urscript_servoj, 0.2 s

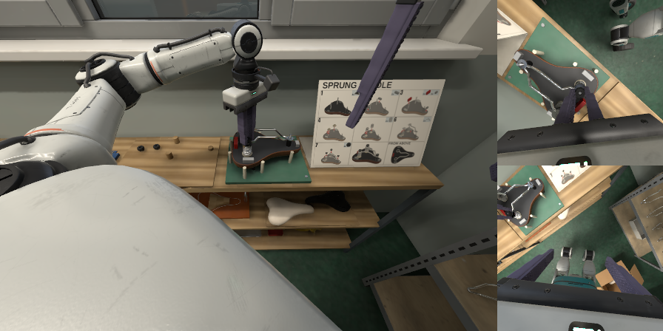R joints 138 7 -99 78 -43 99 -110, 372 10 353, 0 0 -100, 0 -100 0, 128. L joints 91 63 -78 100 93 -103 -51, 450 347 137, 0 0 -100, -100 -3 0, 22. Torso joints 278. Base. Camera 130 54 467, 51 46 -73, 67 -75 0
servoj([2.4141, 0.1308, -1.7280, 1.3543, -0.7473, 1.7218, -1.9224]) # right
rq_move(0) # right
servoj([1.5848, 1.1071, -1.3534, 1.7536, 1.6226, -1.7938, -0.8913]) # left
rq_move(211) # left
set_torso([0.278])
set_base([0.000, 0.000, 0.0000])

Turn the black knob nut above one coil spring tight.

servoj([1.5842, 1.1026, -1.3535, 1.7484, 1.6266, -1.7955, -0.8989]) # left
rq_move(181) # left
